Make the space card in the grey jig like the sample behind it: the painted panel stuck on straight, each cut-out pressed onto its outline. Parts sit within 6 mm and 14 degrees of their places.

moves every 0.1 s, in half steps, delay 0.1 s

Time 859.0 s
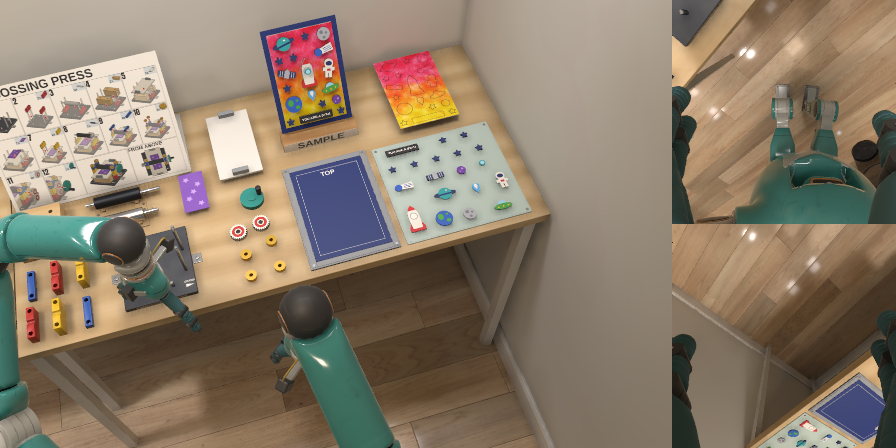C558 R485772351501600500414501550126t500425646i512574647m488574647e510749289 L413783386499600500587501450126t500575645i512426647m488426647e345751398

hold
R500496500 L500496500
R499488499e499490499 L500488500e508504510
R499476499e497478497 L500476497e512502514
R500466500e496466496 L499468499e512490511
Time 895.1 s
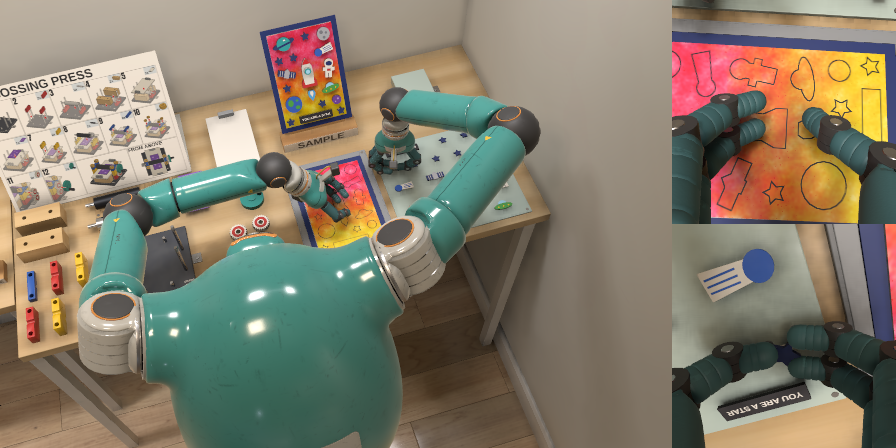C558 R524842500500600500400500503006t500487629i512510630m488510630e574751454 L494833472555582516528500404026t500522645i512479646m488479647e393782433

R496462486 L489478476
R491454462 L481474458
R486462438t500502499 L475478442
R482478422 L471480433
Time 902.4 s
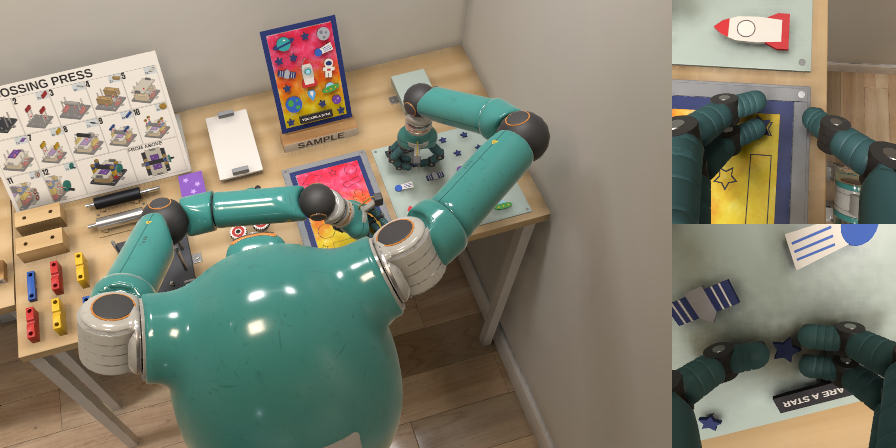C558 R536844504500600500400500503019t500482629i512517630m488517631e578751451 L516834453555582517528500404026t500522645i512479646m488479647e410786432

R501508499 L501512499
L500512497
Lm500499501
Rt500500501
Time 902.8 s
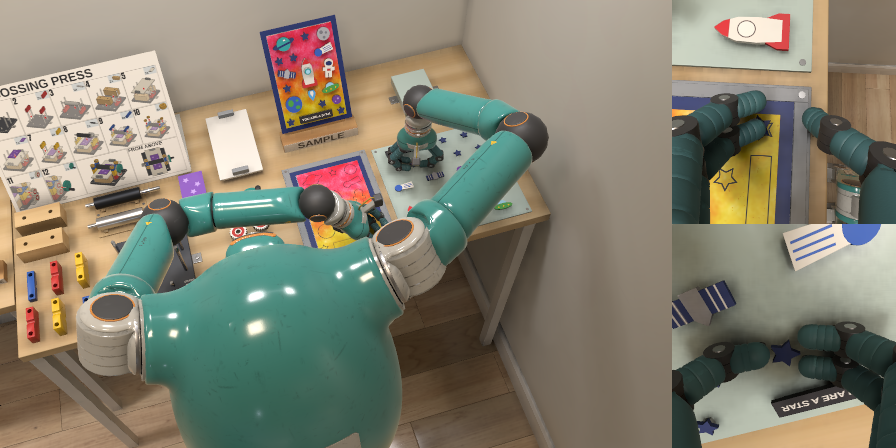C558 R536845504500600500400500503018t500482629i512517630m488517630e578752451 L516835453555582517528501404026t500522645i512479646m488479646e410786432

Ri500501501
Rt500504501i500497501m500497501
Ri500496501m500496501
Rt500504501m500496501 Lm500500502
Rt500501500i500496500m500495500
Rt500498500i500495500m500495500
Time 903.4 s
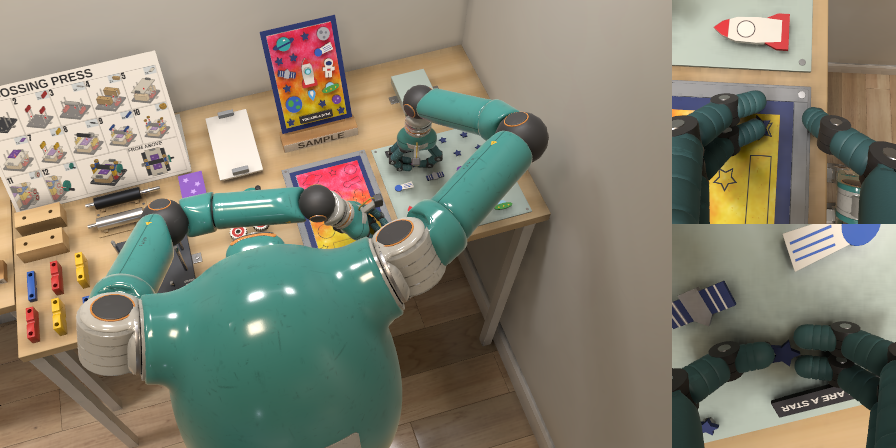C558 R536845504500600500400500503012t500485629i512514630m488514630e578752451 L516835453555582517528501404026t500522645i512479646m488479646e410786432

Rm500495500
Ri500496501m500496501
Ri500499501m500496501 Lm500499502
Rt500501500i500501500m500501500
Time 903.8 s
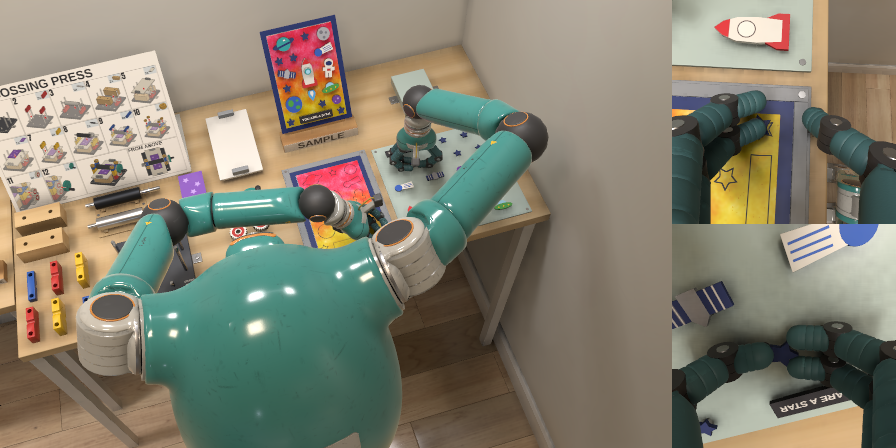C558 R536845504500600500400500503008t500484629i512510630m488509630e578752451 L516835453555582517528501404026t500522645i512479646m488479646e410786432

Rt500504499i500500499m500500499
Rt500505498i500499499m500499499
R503498500t500504499 L500504500
R503492500i500497499 L500496500
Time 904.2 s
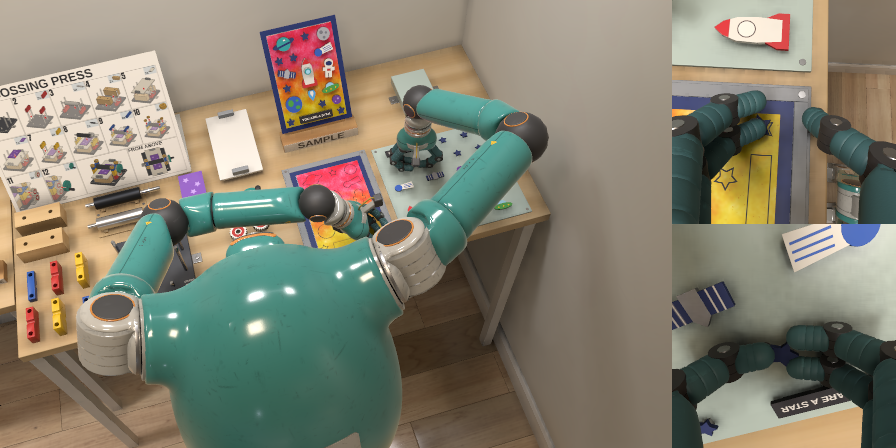C558 R536845504500600500400500503007t500486628i512510629m488509630e578752451 L516835453555582517528501404026t500522645i512479646m488479647e410786432

R501484501m500497499 L500484500
R500480500t500503499 L500476500
Re499486501 L500484500m500500499
R500498500 L500494500
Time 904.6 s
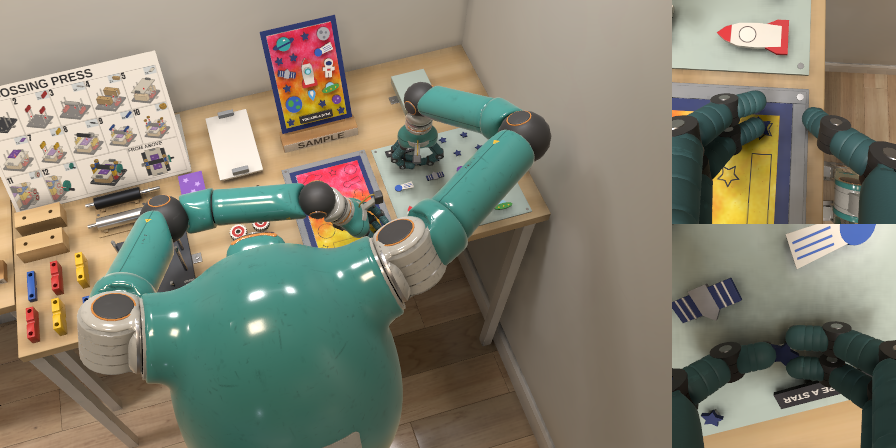C558 R537842504500600500400500503006t500486629i512509629m488508630e578750450 L516832453555582517528501404026t500522645i512479646m488478648e409784433

hold
L500500500m500500499
R500498497 L496502499
R497480494499498499500 L476498497
